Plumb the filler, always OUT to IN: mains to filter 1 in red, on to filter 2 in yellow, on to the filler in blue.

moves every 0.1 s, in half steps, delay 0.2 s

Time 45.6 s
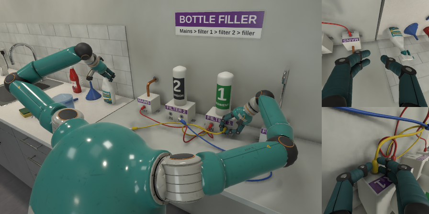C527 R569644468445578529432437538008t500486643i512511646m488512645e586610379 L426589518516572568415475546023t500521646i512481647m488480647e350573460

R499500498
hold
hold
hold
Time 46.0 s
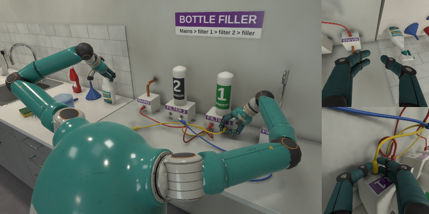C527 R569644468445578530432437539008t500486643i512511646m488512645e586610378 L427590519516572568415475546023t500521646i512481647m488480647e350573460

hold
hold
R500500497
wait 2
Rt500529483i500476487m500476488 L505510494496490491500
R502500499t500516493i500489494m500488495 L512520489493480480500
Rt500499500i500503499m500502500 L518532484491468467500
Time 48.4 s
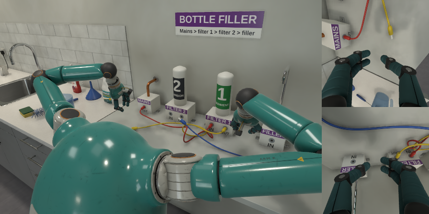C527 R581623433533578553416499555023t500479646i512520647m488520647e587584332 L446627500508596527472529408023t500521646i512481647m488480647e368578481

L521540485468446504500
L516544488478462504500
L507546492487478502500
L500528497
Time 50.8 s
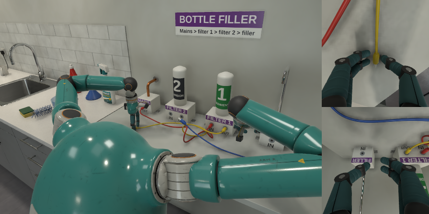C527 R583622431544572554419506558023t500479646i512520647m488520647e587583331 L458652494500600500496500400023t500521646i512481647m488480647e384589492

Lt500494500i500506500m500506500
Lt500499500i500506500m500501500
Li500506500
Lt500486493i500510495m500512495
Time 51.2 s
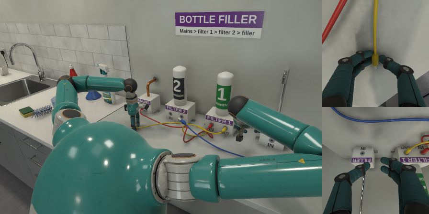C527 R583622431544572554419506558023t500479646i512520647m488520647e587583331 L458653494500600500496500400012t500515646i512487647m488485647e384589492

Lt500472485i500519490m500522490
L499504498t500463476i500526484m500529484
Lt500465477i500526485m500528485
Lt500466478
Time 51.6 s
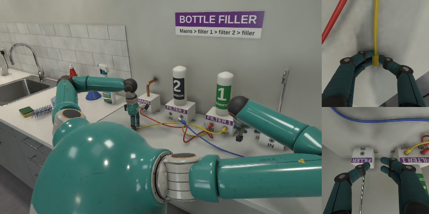C527 R583622431544572554419506558023t500479646i512520647m488520647e587583331 L458653494500600500496500400008t500514645i512489646m488487646e384589492

hold
hold
L499480498
L500458500502504499500
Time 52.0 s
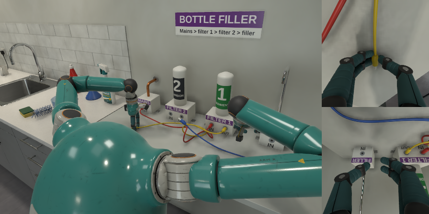C527 R583622431544572554419506558023t500479646i512520647m488520647e587583331 L458653494500600500496500400007t500513645i512489646m488487646e384589492

L510446503508518491500
L522450503517534485500e488476491
L528462504524542482500e486482491
L528476504529546481500e487486489
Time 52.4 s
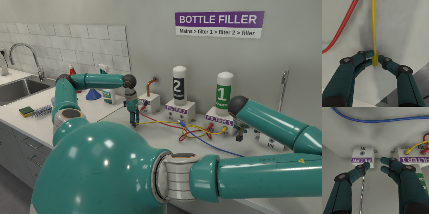C527 R583622431544572554419506558023t500479646i512520647m488520647e587583331 L460645494504600504487505401007t500513645i512489646m488487646e382585491

L528484504531548485500e487494492
L529482506532548486500
L531484505533546488500
L531486505532546489500
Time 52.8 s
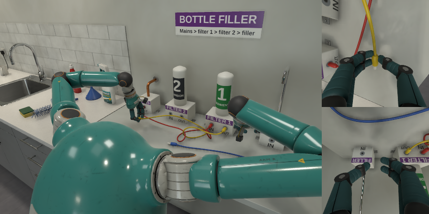C527 R583622431544572554419506558023t500479646i512520647m488520647e587584331 L467639495523595523453531417007t500513645i512489646m488487646e379584489

L531490505530548493500
L532492506528550494500
L533494508525550497500
L534496509520550497500
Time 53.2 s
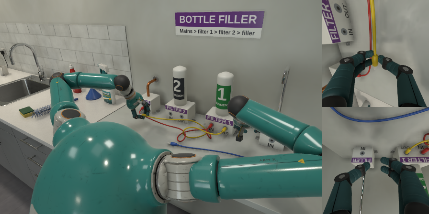C527 R583622431544572554419506558023t500479646i512520647m488520647e587583331 L473636496537587532434549443007t500513645i512489646m488487646e378584488

L534500509516550498500
L534504509513550498500
L533508511508550497500
L532510509503550498500e505506504
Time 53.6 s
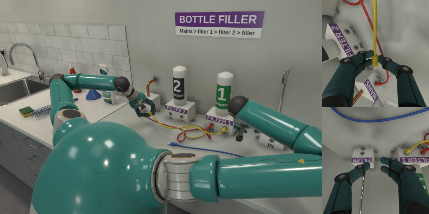C527 R583622431544572554419506558023t500479646i512520647m488520647e587583331 L481635498550582528420556479007t500513645i512489646m488487646e377586489

L530512510502550496500
L530512510500550493500
L529516509498550491500
L530514510500548490500
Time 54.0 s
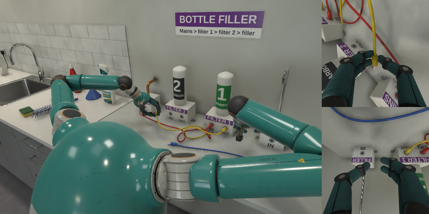C527 R583622431544572554419506558023t500479646i512520647m488520647e587583331 L488638500559580510419558510007t500513645i512489646m488487646e379589490

L530516510501546487500
L530518510501544484500
L525526514502532489500
L519532516502518493500
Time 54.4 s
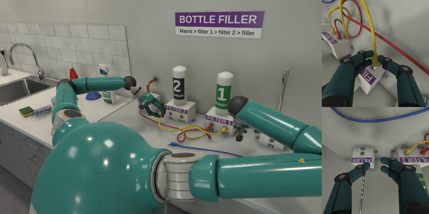C527 R583622431544572554419506558023t500479646i512520647m488520647e587583331 L495641502566574485435566538007t500513645i512489646m488487646e384597493

L510522510
L504508505
L500500500500500500500
hold
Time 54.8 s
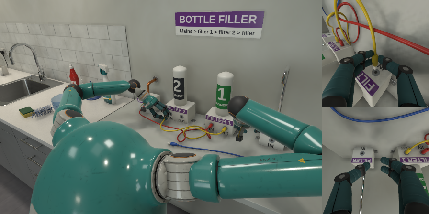C527 R583622431544572554419506558023t500479646i512520647m488520647e587583331 L498645504567572480441567544007t500513645i512489646m488487646e387601494

hold
L506502511
L510502520
L513502521
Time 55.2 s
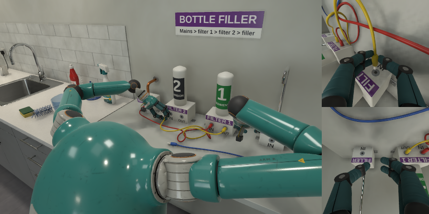C527 R583622431544572554419506558023t500479646i512520647m488520647e587583331 L499646505567572480441567544007t500513645i512489646m488487646e388602494

L510500517e516498505
L510500517
L510500517502500499500
L513500521
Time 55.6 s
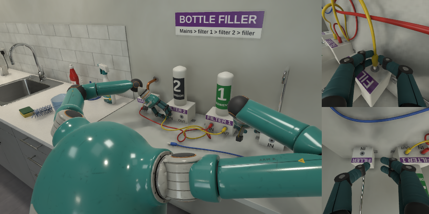C527 R583622431544572554419506558023t500479646i512520647m488520647e587583331 L501646508566572479441567544007t500513645i512489646m488487646e392602495

L516500525
L517500527
L519498533
L519498533
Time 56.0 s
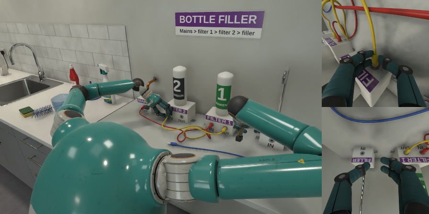C527 R583622430544572554419506558023t500479646i512520647m488520647e587583331 L502646510566572478441567544007t500513644i512489646m488487646e394604496

hold
L509500516
L504500505
L500500500
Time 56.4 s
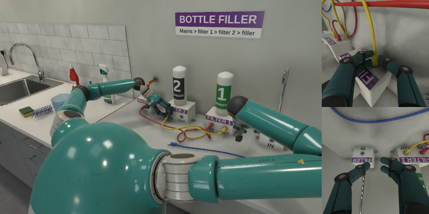C527 R583622431544572554419506558023t500479646i512520647m488520647e587583331 L503646511566572478441567544007t500513644i512489646m488487646e395604496

L498500497
L499500496
hold
hold
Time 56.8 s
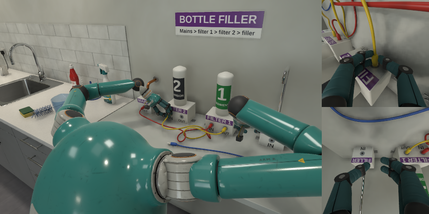C527 R583622431544572554419506558023t500479646i512520647m488520647e587583331 L502646511567572480441567544007t500513644i512489646m488487646e393604496

R481502504490490497500 L499500498t500470481i500524487m500525487
R460506512482476496500 L500500500t500483492i500511495m500513494
R434512521472462493500 Lt500501499i500497499m500499499
R416514527467452492500 Lt500508501i500492501m500494500
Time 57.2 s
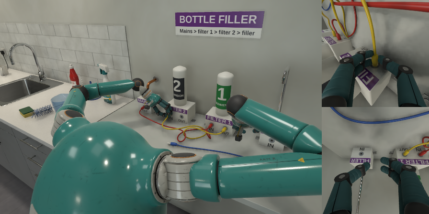C527 R577623433539576552413512548023t500479646i512520647m488520647e588585335 L502646511567572480441567544008t500513644i512488646m488486646e393604496

R405516530466442491500 Lt500508501i500491501m500494500
R403516530469438488500 L497496500t500508501m500494501
R398516530476436488500 L485484496t500503500i500497500m500498500
R398514530482436486500 L467470492501500502500t500500501
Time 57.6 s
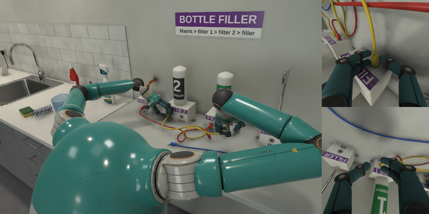C527 R557627439524585547404526502023t500479646i512520647m488520647e590589354 L502645510567572480441567544025t500522645i512480647m488480647e393603496

R397516529485436483500e483506592 L441454491512496506500t500499500i500501500e444450482
R395516530485434483500 L421442491526492511500t500499500
R398516530481434484500 L411442491541488519500
R401518531472436486500 L410452492552486524500
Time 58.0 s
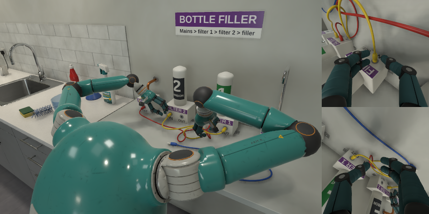C527 R537630445514588545415534460023t500479646i512520647m488520647e587591374 L491637509564576489437561548024t500521646i512480647m488480646e382594492

R408518530463440490500 L416458500558484524500
R414518529455444493500 L420464507559484526500
R421518528453446497500 L424468511556484526500
R427520526456450500500 L432472515554484522500
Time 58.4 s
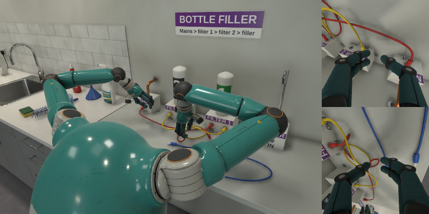C527 R517634451505597525445523420023t500479646i512520647m488520647e576591398 L472628510549582529423525558023t500521645i512481647m488480646e369582483

R449532518467464502500 L446476515543488518500
R472538509481480501500 L464484512531492512500
R490526503 L483492507518496507500
R498510501
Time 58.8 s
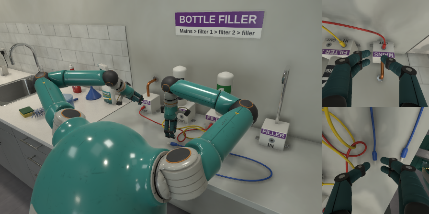C527 R505641455501600500470500405023t500479646i512520647m488520647e564594411 L459622514535572560416495554023t500521645i512481647m488480646e364579479

R500502500501500502500
hold
hold
hold
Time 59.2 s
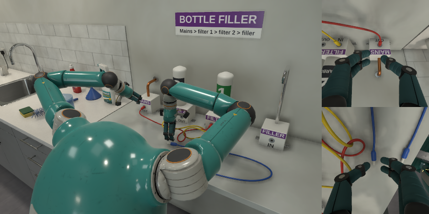C527 R505641455500600500470500405023t500479646i512520647m488520647e564595412 L459622514534572561416494554023t500521645i512481647m488480646e364579479

hold
L500502497
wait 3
R508512501500504500500
R516526501500506500500
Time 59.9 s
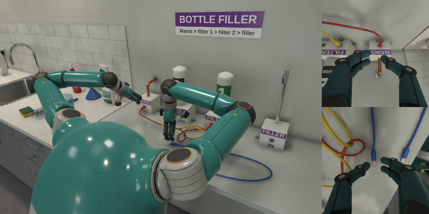C527 R505641455500600500470500405023t500479646i512520647m488520647e564595411 L459622514534572561416494554023t500521645i512481647m488480646e364579479

R517542500500506500500
R512548499500504500500
R504538499
R500522500t500504500i500496500m500496500
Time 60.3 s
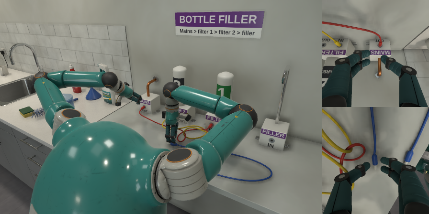C527 R508649455500600500466500406023t500479646i512520647m488520647e566600410 L459622514534572561416494554023t500521645i512481647m488480646e364579479

R500514500t500505500i500495500m500495500
R500510500t500505500i500495500m500495500
Rt500505500i500495500m500495500
Rt500505500i500495500m500495500
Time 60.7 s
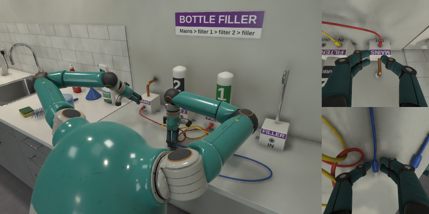C527 R508652455500600501466501406016t500482646i512516647m488516647e567602409 L459622514534572561416494554023t500521645i512481647m488480646e364579479

Rt500501500i500495500m500499500
Rt500502499i500499499m500499499
Rt500515493i500490495m500489495
Rt500528485i500480490m500478490
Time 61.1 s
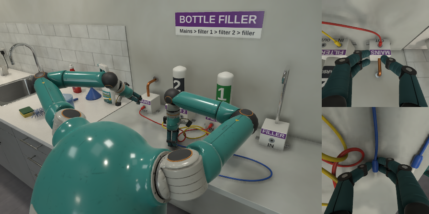C527 R508652455500600501466501406012t500484646i512512647m488514647e567602409 L459622514534572561416494554023t500521645i512481647m488480646e364579479

Rt500536477i500473485m500472485
Rt500534479
Rt500533479m500473486
hold
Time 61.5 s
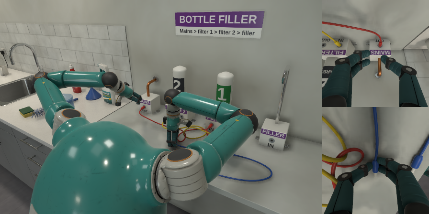C527 R508652455500600501466501406008t500487644i512511646m488513646e567602410 L459622514534572561416494554023t500521645i512481647m488480646e364579479

R500500497
R502482499
R501458502502504499500
R501446512514518502500e508464494
R501448522526534505500
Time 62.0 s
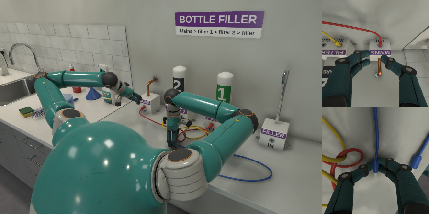C527 R508650455500600500466500406008t500487644i512511646m488513646e566600410 L459622514534572561416494554023t500521645i512481647m488480646e364579479

R503462528533544508500
R504472532534546509500
R504482532535546514500
R504484532534546519500
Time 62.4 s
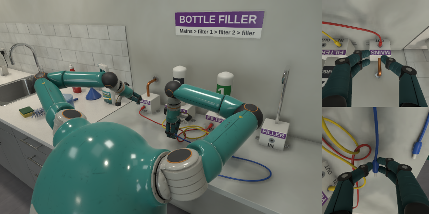C527 R509640460499598520443516420008t500487644i512511646m488513646e570595406 L459622514534572561416494554023t500521645i512481647m488480646e364580479

R504484532531546525500
R503486535526548528500
R505492536519548533500
R504494539511546539500
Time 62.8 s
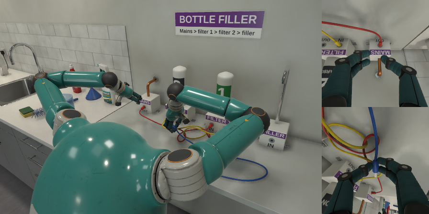C527 R510636468495590543417521449008t500487644i512511646m488513646e574599402 L459622514534572561416494554023t500521645i512481647m488480646e364580479

R505500541501546542500
R505504541492544546500
R504508539482542546500
R504512539476540545500
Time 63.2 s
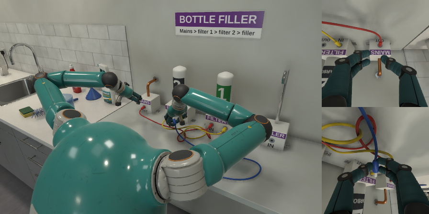C527 R511635478485585551401491486008t500487644i512511646m488513646e574605401 L459622514534572561416494554023t500521645i512481647m488480646e364580479

R506514538470538544500
R506516538466536542500
R506516538462534540500
R505518536465532536500
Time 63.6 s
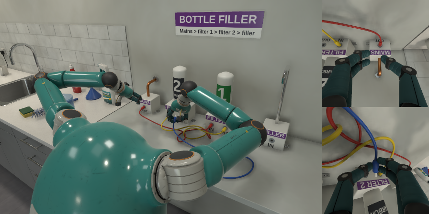C527 R512638485471587541408463514008t500487644i512511646m488513646e570611405 L459622514534572561416494554023t500521645i512481647m488480646e364580479

R509528533475524526500
R513534528485514513500
R507524517494506505500
hold
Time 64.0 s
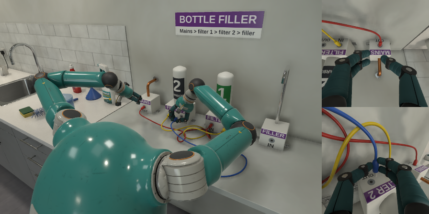C527 R513643492458586529425449541008t500487644i512511646m488513646e565614410 L459622514534572561416494554023t500521645i512481647m488480646e364580479

hold
hold
hold
hold
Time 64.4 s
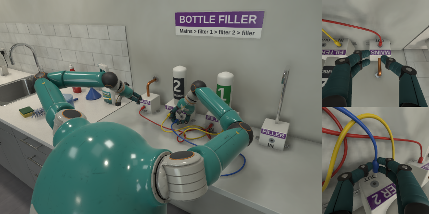C527 R513645493457586528426449543008t500487644i512511646m488513646e564615410 L459622514534572561416494554023t500521645i512481647m488480646e364580479

hold
hold
hold
hold
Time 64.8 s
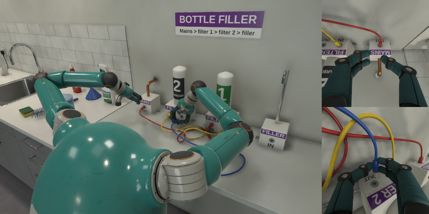C527 R514645493457586528426449543008t500487644i512511646m488513646e565615410 L459622514534572561416494554023t500521645i512481647m488480646e364580479

hold
hold
hold
R506500505
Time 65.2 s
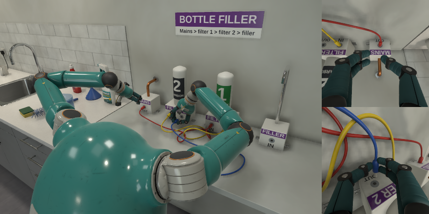C527 R514645493457586528426449543008t500487644i512511646m488513646e565615410 L459622514534572561416494554023t500521645i512481647m488480646e364580479

R513500511
R515498514500502500500
R513498515
R512500516
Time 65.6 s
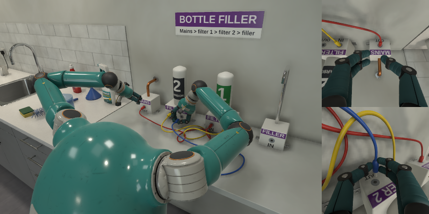C527 R515645495457586528426449543008t500487644i512511646m488513646e564614411 L459622514534572561416494554023t500521645i512481647m488480646e364580479

R512500516
R512500516
R510500517
R514502519
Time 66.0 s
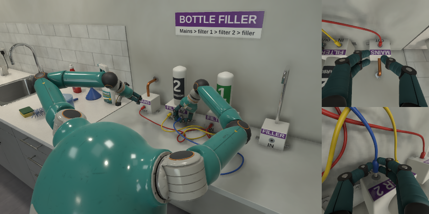C527 R518644498457586528426449544008t500487644i512511646m488513646e562613412 L459622514534572561416494554023t500521645i512481647m488480646e364580479

R518502524
R517502527
R524502532
R524502532
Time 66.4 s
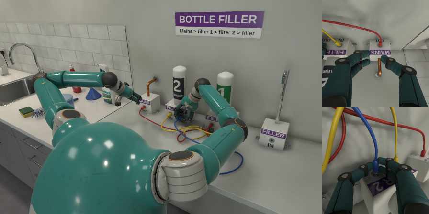C527 R519644500456586527426449543008t500487644i512512646m488513646e560612415 L459622513534572561416494554023t500521645i512481647m488480646e364580479

R519502523
R513502515e505492496
R506502505
R503502500
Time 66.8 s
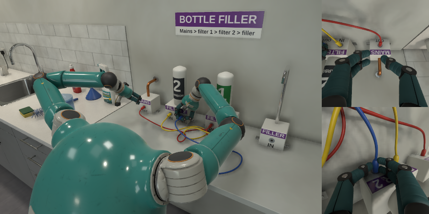C527 R520644501457586527425449543008t500487644i512512646m488512646e560612415 L459622513534572561416494554023t500521645i512481647m488480646e364580479

R499502496
hold
hold
hold
